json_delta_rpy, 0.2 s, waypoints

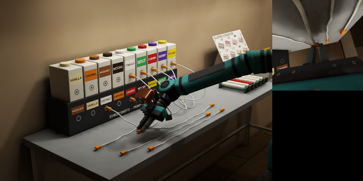R 587 247 56, 22 78 -59, -96 27 0, 14. Camera -175 1549 700, 49 -82 -30, -86 -51 -2

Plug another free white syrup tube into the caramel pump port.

{"arm": {"position": {"x": 39.5, "y": -42.3, "z": 17.9}, "rotation": {"roll": 0.3, "pitch": -0.6, "yaw": -19.8}, "grip": 0.00}}
